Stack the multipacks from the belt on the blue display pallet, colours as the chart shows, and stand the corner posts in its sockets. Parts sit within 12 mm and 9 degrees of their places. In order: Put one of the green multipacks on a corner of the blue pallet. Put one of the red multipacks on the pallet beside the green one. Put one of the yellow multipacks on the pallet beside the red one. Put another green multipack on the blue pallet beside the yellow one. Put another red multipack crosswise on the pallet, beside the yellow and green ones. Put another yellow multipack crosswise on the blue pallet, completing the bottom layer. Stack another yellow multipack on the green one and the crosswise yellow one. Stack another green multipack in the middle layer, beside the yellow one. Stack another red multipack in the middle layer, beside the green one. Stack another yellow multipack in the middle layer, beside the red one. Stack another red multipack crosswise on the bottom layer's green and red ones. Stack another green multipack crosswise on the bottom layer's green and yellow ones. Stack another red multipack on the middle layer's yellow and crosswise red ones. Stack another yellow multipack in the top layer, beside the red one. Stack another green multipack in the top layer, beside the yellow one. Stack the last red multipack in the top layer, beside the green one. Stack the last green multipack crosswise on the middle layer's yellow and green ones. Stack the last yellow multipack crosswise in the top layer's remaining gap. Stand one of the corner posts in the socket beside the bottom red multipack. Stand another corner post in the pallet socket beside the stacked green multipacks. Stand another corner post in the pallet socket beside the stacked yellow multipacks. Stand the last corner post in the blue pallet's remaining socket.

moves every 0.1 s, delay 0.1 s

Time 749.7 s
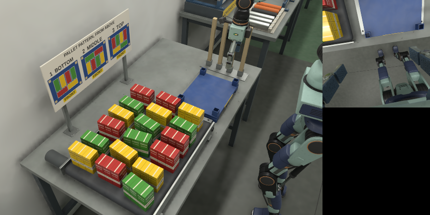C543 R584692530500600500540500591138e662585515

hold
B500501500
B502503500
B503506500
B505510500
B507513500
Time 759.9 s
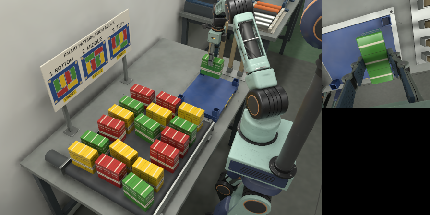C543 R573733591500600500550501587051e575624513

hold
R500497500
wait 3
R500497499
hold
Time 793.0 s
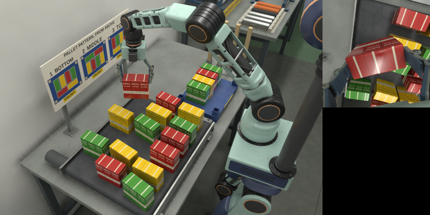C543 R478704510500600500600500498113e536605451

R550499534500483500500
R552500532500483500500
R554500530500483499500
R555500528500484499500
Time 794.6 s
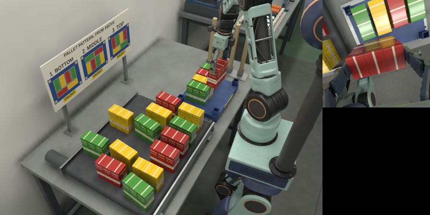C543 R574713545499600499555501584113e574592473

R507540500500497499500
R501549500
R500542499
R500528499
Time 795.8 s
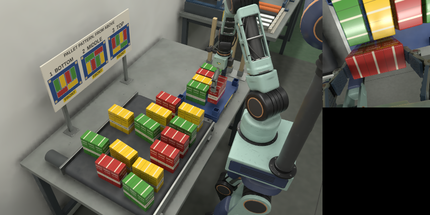C543 R574741547500600499550501586113e570603490

R500522500e495513514
R501515500
R500507500
R500504499500500500510
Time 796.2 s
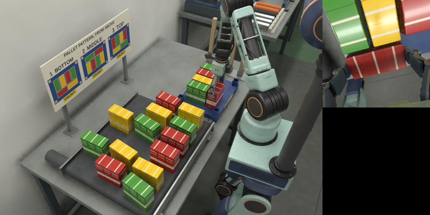C543 R574750547500600499550501586113e568608496

hold
R500501500
hold
R500498500
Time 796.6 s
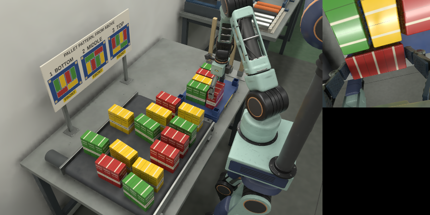C543 R574750547500600499550501586124e567609497

R500489499
R499478498
R494467494
R487461488500501500460
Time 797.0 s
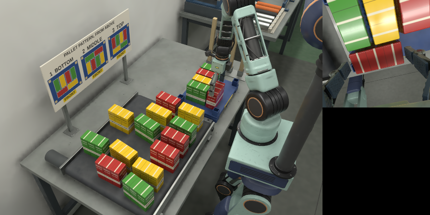C543 R573744546500600499550501586124e568606494

R475464476500502500460
R465473466500501500460
R459482460499501500460
R457488458499501500460
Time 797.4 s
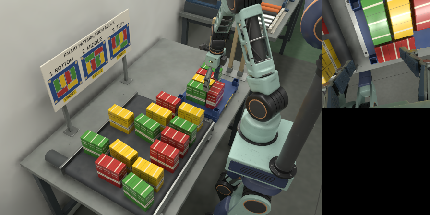C543 R562730535499600500552500586099e567596478

R458492459499501500500
R456494458499502500500
R456495458
R457497458499501500500
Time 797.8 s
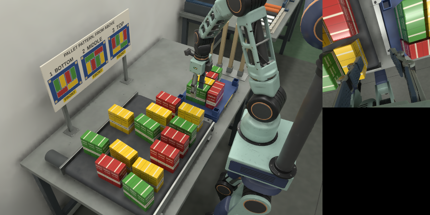C543 R543726516500600500554500584066e565591463

R457498458499501500500
R457498458
R455498457500502501500e489501479
R456499458e487503480
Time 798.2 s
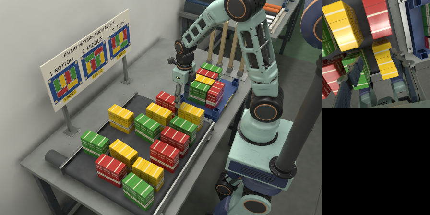C543 R524725498501600500555500583065e563590454

R457500459499501500500
R456501458499501500500
R457501458499501501500
R457501457499501501500
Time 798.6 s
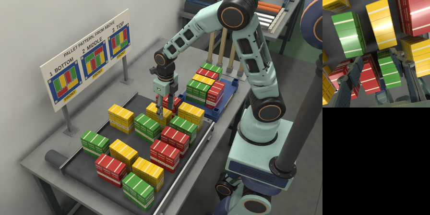C543 R506725479501600500557499582065e556592446

R457501458499502501500
R457502459
R456502458500501501500
R457503458500501500500
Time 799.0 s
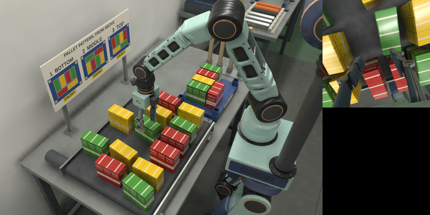C543 R487726461501600500559500581066e548596438

R457504458
R459505461499501501500
R468505469e483516483
R479505479500501501500e488513487
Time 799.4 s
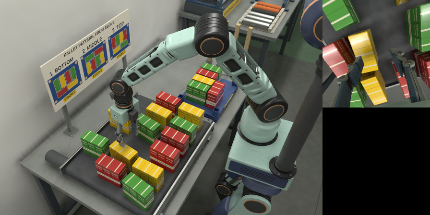C543 R469728443501600500560499580065e538603430

R490504490
R497501498
hold
R500500500
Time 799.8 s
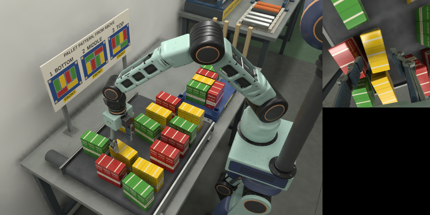C543 R466729439501600500561499579066e535607426

R500502500
R500509500
R500516499
R500519499
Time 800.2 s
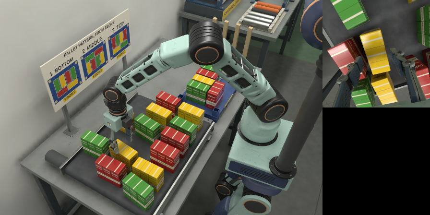C543 R466731439500600500561500579065e534608427

R500518500
R500513501
R500508500500500500472
hold
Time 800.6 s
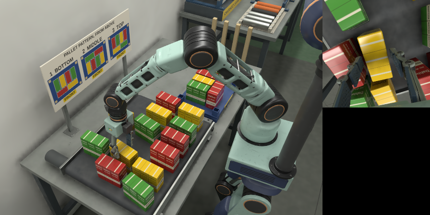C543 R465738439501600500561500579065e531611426

R500500500
hold
hold
hold
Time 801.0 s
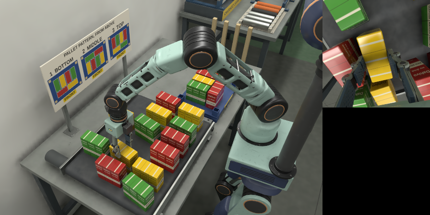C543 R466739439501600500561500579051e530611427

R500498500
R500488500
R500473500
R500454500
R500441500
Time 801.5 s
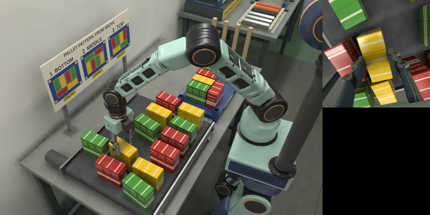C543 R466731439501600500561499579051e533609427

R500442501500501500500
R502451506500502500500
R507464523500506500500
R513474541500510501500
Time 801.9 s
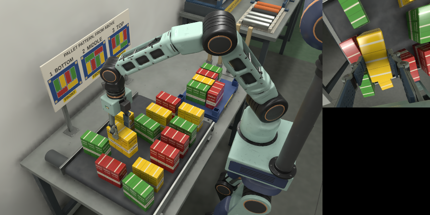C543 R466709441501600500563499578051e542601428

R520484552499512500500
R523487557500513500500
R526491558500514500500e509494514
R528493557501514500500e508495513
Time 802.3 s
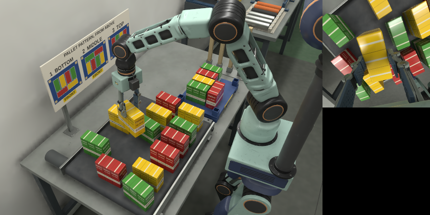C543 R474703464500600499576500565051e548596435

R530495554501513500500
R531495555501513500500
R533496552500513500500
R535497552500513499500
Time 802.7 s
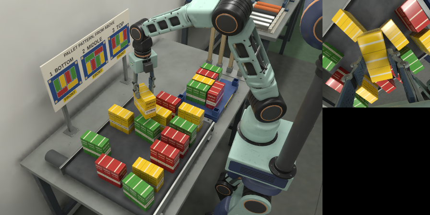C543 R487701488500600500588500548051e552594442

R537497550500513499500
R539498549501513500500
R541498549501513500500
R542498546500513500500
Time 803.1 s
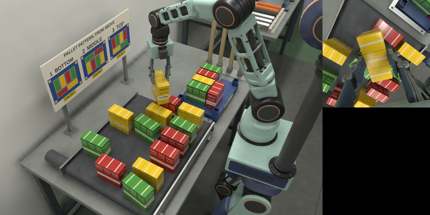C543 R504701511500600499596500530051e555593450

R543499545501513499500
R545499544501513500500e500503516
R546499541501513500500
R549500541501513499500
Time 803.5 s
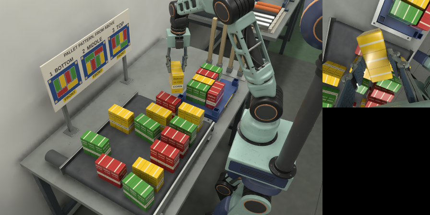C543 R523701530499600499599501510051e556594457

R549500539500513499500
R552500538500513500500
R552501535501513500500
R554501533501513499500
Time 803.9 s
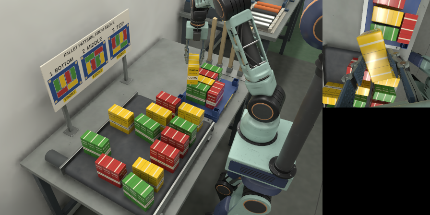C543 R544703547499600499600500490051e557596468

R553501531501513499500
R556502531501513500500
R556502528501513500500
R558503525501514499500
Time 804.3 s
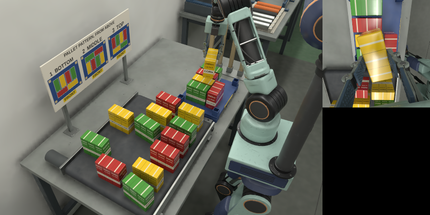C543 R568704561499600499596500471051e560600480

R558505523501513499500
R554509520501512500500
R541515514500510500500e508516525
R526524508500507499500
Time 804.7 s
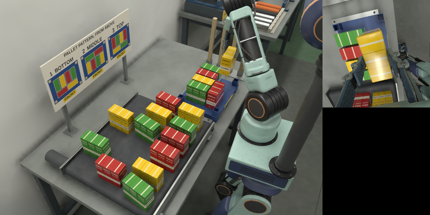C543 R592708571499600500588501453051e566606492

R510539503
R502550500
R499543499
R499529499
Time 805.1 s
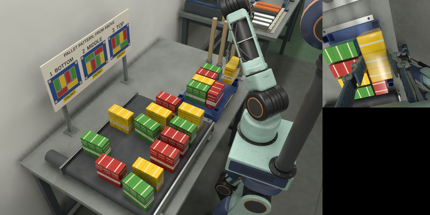C543 R596727573500600500586500449051e567614501

R500513499
R499503499
hold
hold
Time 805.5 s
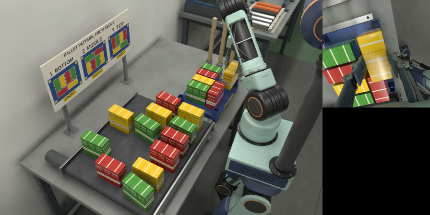C543 R596733573500600500586500449051e567617504

R490503499
R482509498
R483519497
R492525498
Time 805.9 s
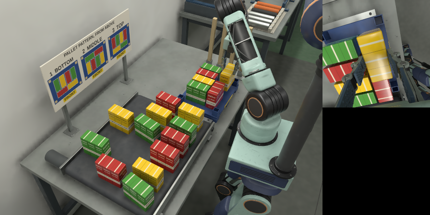C543 R591736572500600500586500449051e564618504

R498522499
R500514500
R500506500
R501504500500500500510
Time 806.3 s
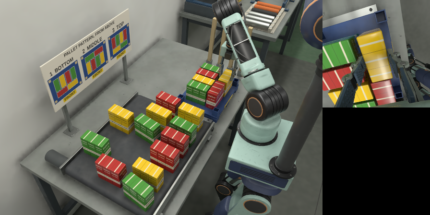C543 R590746572500600499586500449051e563622507

R500501500500500500504
R500498499
R499489499
R499478499
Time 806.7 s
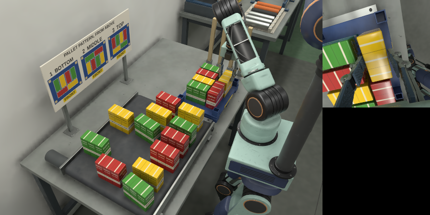C543 R590745572500600499586500449056e564623508

R498469498500499500500
R493466495500497500510e494483483
R476475486499491500500e488483477
R459484477499486499500
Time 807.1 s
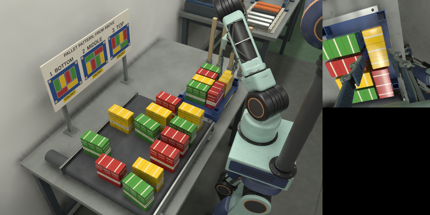C543 R588732570500600500588500453060e563616502

R449491472500484499500
R447494470500483500500
R446496469499482500500
R447497470499482500500
